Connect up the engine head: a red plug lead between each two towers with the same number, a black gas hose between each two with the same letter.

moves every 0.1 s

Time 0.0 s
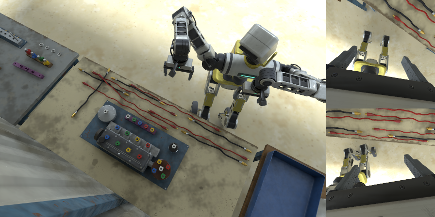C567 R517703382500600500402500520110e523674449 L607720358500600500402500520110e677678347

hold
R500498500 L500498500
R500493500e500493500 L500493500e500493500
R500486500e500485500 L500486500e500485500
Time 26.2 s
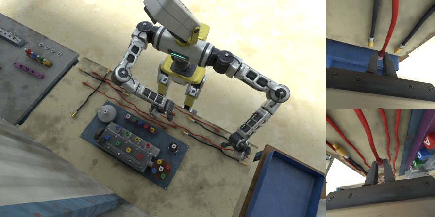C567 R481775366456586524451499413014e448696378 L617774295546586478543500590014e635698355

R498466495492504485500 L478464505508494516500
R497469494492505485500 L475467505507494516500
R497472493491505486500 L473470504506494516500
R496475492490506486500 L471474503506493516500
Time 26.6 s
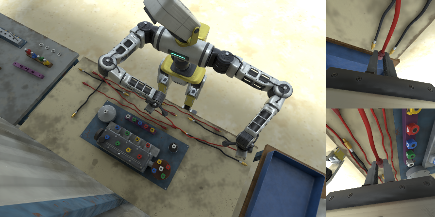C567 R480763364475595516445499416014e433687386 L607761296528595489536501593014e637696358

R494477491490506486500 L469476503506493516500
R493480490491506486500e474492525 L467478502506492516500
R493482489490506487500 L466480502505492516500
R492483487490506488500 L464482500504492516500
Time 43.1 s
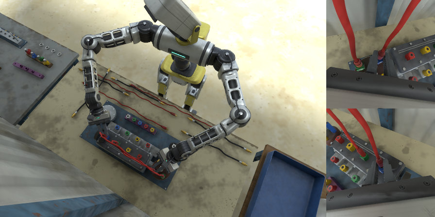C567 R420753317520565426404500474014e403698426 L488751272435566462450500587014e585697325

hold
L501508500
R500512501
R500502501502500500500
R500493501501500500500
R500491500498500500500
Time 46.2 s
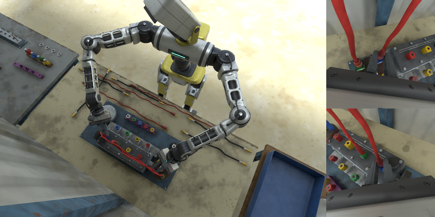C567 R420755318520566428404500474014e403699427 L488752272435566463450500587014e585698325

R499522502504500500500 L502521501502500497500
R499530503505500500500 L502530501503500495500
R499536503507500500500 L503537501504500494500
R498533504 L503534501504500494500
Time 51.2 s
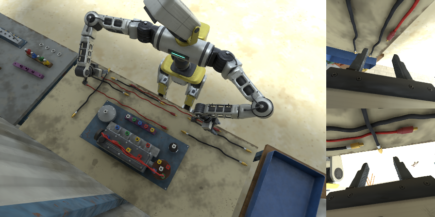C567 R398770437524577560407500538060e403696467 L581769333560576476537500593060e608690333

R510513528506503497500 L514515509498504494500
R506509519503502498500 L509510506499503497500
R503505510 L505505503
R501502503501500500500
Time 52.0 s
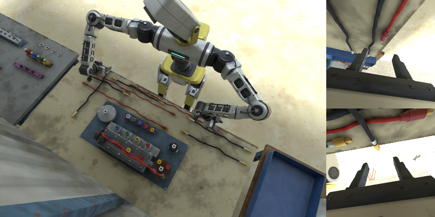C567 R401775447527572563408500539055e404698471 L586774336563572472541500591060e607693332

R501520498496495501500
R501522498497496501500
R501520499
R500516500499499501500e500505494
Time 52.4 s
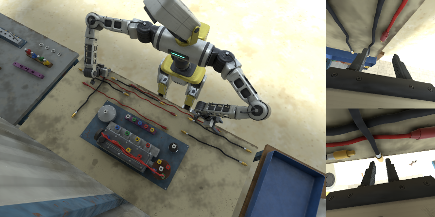C567 R402783446523575562406500534025e403699467 L586774336563572472541500591060e607693332

R500511500
R500507500
hold
hold
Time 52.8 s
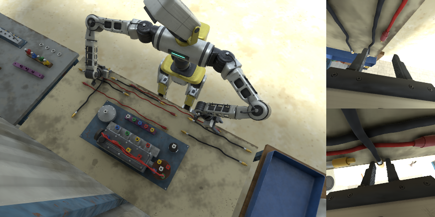C567 R402787446522576562406500533025e403700466 L586774336563572472541500591060e607693332

R500502500500500500475
hold
hold
hold
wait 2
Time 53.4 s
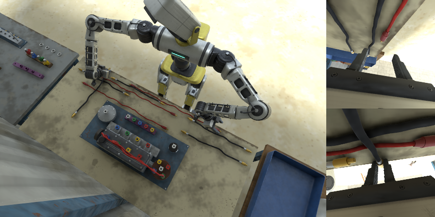C567 R402787446522575562406500533014e403700466 L586774336563572472541500591060e607693332

R499499500496499501500
R499495500492499502500
R500490499488499504500
R500487498486498505500
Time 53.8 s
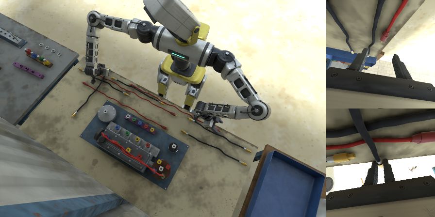C567 R402785446519582554405500532014e405699474 L586774336563572472541500591060e607693332

R499485497484497505500
R498483497483497505500
R499481496482497506500
R499481495482496505500
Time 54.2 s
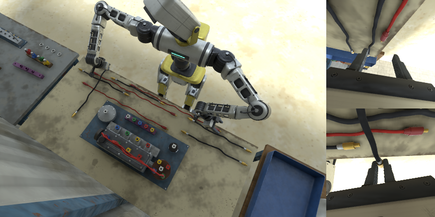C567 R401779444511593535404500528014e415698491 L586774336563572472541500591060e607693332

R498480494483495505500e528507533
R498479493483495504500e528507530
R499478492482495504500e527505524
R498477490482494504500e526506521
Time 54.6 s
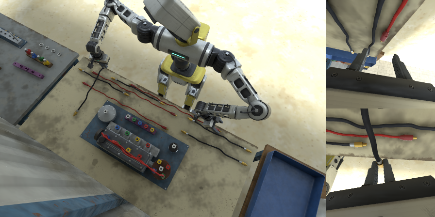C567 R400768441501600506402500520014e427700504 L586774336563572472541500591060e607694332

R497475488482493503500e523510516
R498473487483492502500e520511513
R498471485483491502500e516511509
R498470483483491501500
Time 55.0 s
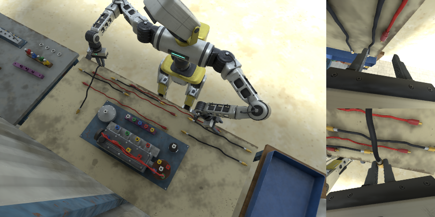C567 R400758436498599483401500510014e435704510 L586774336563572472541500591060e607694332

R498468481484490501500
R498466480485489500500
R499463477486487499500e490508492
R500461475487486499500e485507489
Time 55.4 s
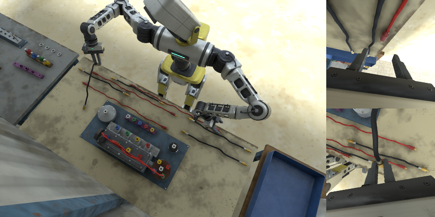C567 R399744428503592460400500494014e435708509 L586774336563572472541500591060e607693332

R501460474488486498500e479502484
R503459473489485498500
R506457472491483498500
R509455471492483497500
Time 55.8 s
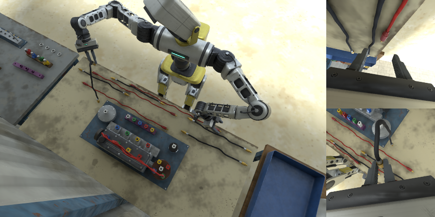C567 R400726416515584447404500472014e425706501 L586774336563572472541500591060e607693332

R514455472493483497500
R519455474494482497500
R524457476496482498500
R529459477498483499500
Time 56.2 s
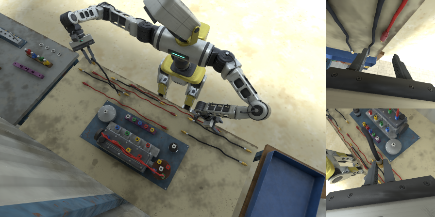C567 R408704403535577448417500444014e413700489 L586774336563572472541500591060e607693332

R534463479500484500500
R538467480501485501500
R543473481503486503500
R546480482505487505500
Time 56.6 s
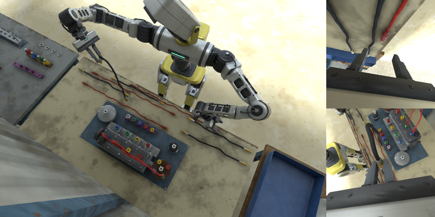C567 R425689395544580459432500426014e405691473 L586774336563572472541500591060e607693332

R548487483505489506500
R549493483505490507500e495475464
R549499482506492508500e498472463
R549503481506494508500
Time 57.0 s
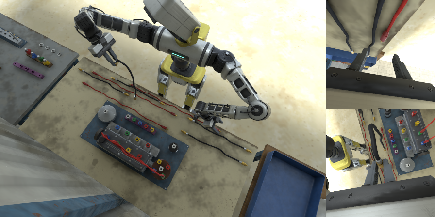C567 R446686387540588473444500417014e403680457 L586774336563572472541500591060e607694332

R548507480505495507500
R547510479504496507500
R546512478504497506500e511476457
R546514477503498505500e516476457
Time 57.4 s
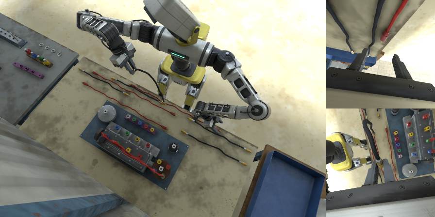C567 R467690378531593482450500414014e406669437 L586774336563572472541500591060e607693332

R545516476502499504500
R543519475502500504500
R540523475502500504500
R535529476502500504500e525492460
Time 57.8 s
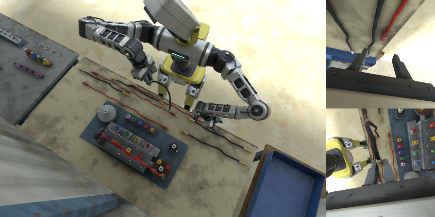C567 R484697369525596486450500413014e416662417 L586774336563572472541500591060e607694332

R523538482503500505500e520499468
R508546490504500507500e512506476
R490549500504500508500e502512488
R476548508505500509500e494513498
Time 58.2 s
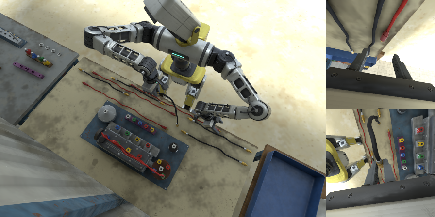C567 R492715363515598491451500413014e422664406 L586774336563572472541500591060e607694332

R468544514506500510500
R465541517506500511500
R463540518506500512500
R462538519507500512500
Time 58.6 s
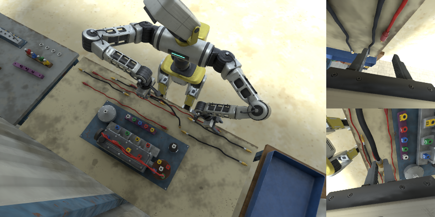C567 R478734369500600500451500413014e417670408 L586774336563572472541500591060e607693332

R461537519507500512500e493511505
R461537519507500513500e494510504
R461537519507500513500e495512502
R462536519508500513500
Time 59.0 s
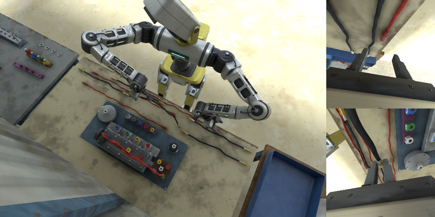C567 R459753378479597512451500413014e414675410 L586774336563572472541500591060e607694332

R462536519508500513500
R462536519507500513500
R462536519507500513500e496523499
R463536518507500513500e495530500
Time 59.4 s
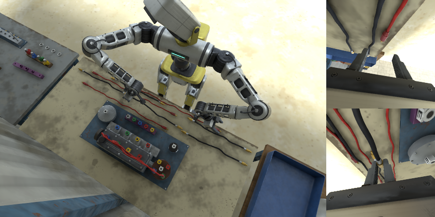C567 R442769387461589522451500413014e412684410 L586774336563572472541500591060e607694332

R467534517507500512500e495536502
R471530515506500511500e497530501
R476524512505500509500e500519498
R483518509503500507500e500517500 Le500500499
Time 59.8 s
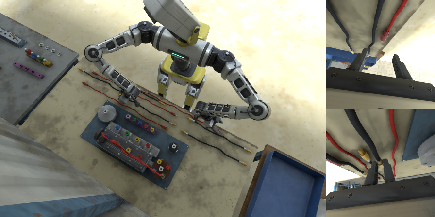C567 R429782393447579531450500413014e410696410 L586774336563572472541500591060e607694332

R489512506502500505500e499516503
R493507504501500503500e500511502
R497504501e499505502
Re500503501
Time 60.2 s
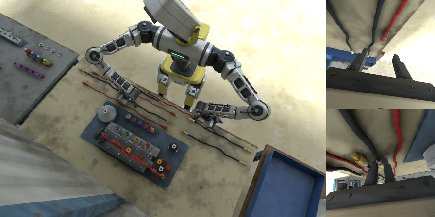C567 R425786395443576532451500413014e410701411 L586774336563572472541500591060e607694332

hold
hold
R500500500500500500510
R500499500500500500508
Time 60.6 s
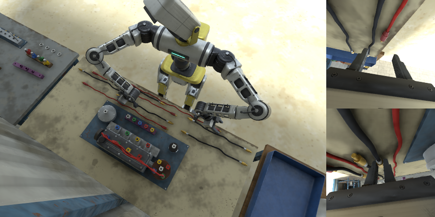C567 R425786395443576532451500413016e410701411 L586774336563572472541500591060e607694332

hold
hold
R501499500
R506493498
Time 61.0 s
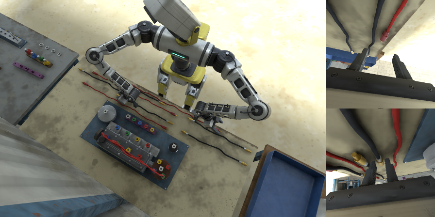C567 R426785395443576532450500413022e410701411 L586774336563572472541500591060e607694332

R512486496501500500500
R519480501501501500500
R525478511501502501538
R527482526501503501500
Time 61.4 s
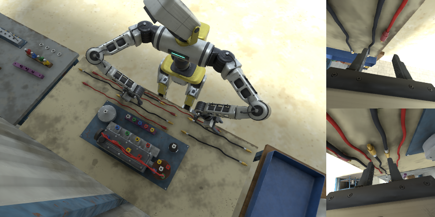C567 R435777398443575534449500414049e411699409 L586774336563572472541500591060e607694332

R526487536501503502500
R523492538501504502500e502506497
R519495534502504502500e504508495
R514499525502504502500e503508495
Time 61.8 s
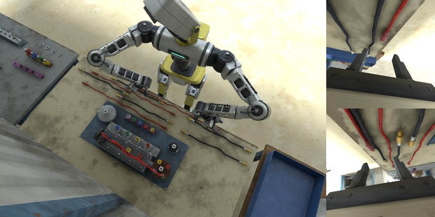C567 R444774413443573538445500417060e412701407 L586774336563572472541500591060e607694332

R509501516501503501500
R504502508
R501501503
hold
hold
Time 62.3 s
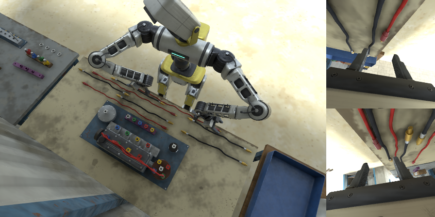C567 R446774416443572540443500418060e413703406 L586774336563572472541500591060e607694332

R495503502500499500460 L500504500500501500464
R489507505499497499460 L500507500500503501500e503507501
R486510508499496498460 L500510501500504502500
R485512510499496498479 L500513501501504502500e507512504
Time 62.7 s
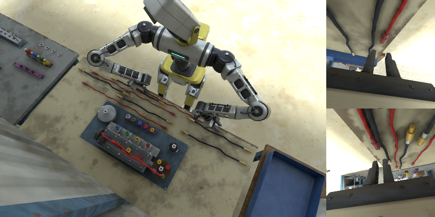C567 R442777418443573537446500416012e410703411 L586777336561573470544500590024e608696332

R486515509499496498500 L500516500501504502500e507515504
R488517507499496498500 L500518500501503502500e506516504
R492516504 L499517500e504518504
R496514502 L500515500500501501500e504515504
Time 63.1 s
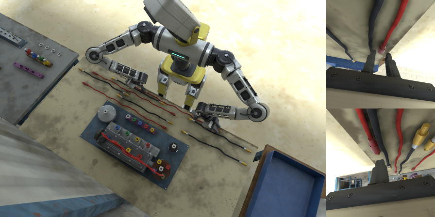C567 R437784421443575533450500413000e408705416 L586784337558575468548500588024e610703334

R499510501500499500500 L501512500e500510502
R500506500500499500525 L500507500e499504500
R500503498 L499503500e498503500
R501502497
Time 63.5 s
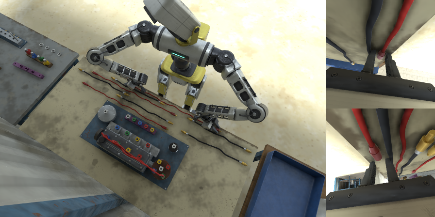C567 R436787421442575533451500413025e408706415 L586787336558575467549500587024e610706334

R505501495
R511501492
R516500490
R519500489
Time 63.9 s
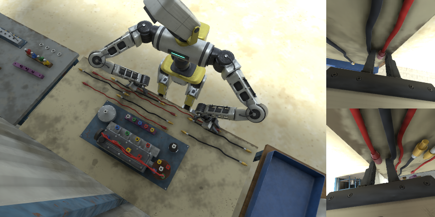C567 R440787418442575533451500413025e411708411 L586787336558575468549500587024e610706334

R517501490
R514502492
R509502495
hold
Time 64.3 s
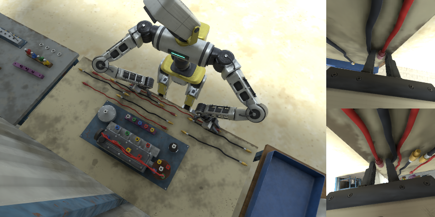C567 R446787416442574533451500413025e415711406 L586787336558575467549500587024e610706334

R503502498500500498475 L499502500501500501476
hold
hold
L500502501
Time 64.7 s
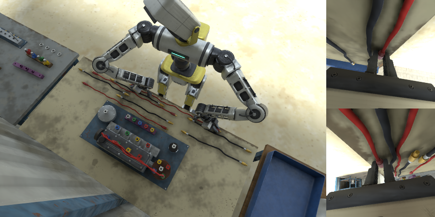C567 R446787415442574533450500413014e415711405 L586787336558575468549500587014e610706334

hold
hold
R502493495498502497500 L498494499502499503500
R503484490497503495500 L496486498504497507500
R503475486496505494500 L493476496505495510500
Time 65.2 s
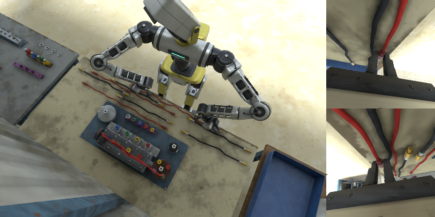C567 R447782412447578533448500415014e414708407 L585783336554580472546500589014e614703336

R504471483495506492500 L490472495506494512500
R505470480493507490500 L487471494506494514500
R506471478492508489500 L486472495506493515500
R506472478492508489500e490477518 L485473495506492515500e513495511
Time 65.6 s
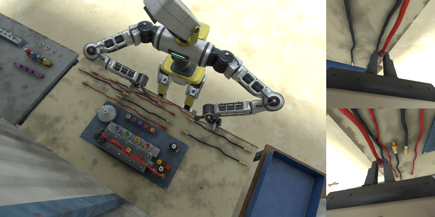C567 R449769403463588529439500421014e408698414 L579770333537591485537501593014e625696344

R506475477491507489500 L483475494506492515500
R505477477490507489500 L483478493506493516500
R505479476490508489500 L483480493505492516500
R505481475489508489500 L481482493504492516500
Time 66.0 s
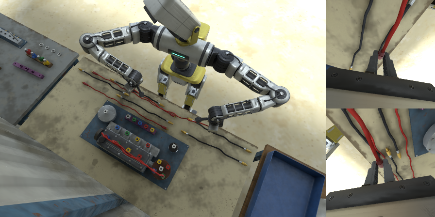C567 R452759393481597518430500429014e405691423 L571761331516599496525500597014e631694350

R505482474488508489500 L480483492504492517500
R504484473488508489500 L479484491503492517500
R503485471488508489500 L478485490503491516500
R502486469487508490500 L476487488502491516500
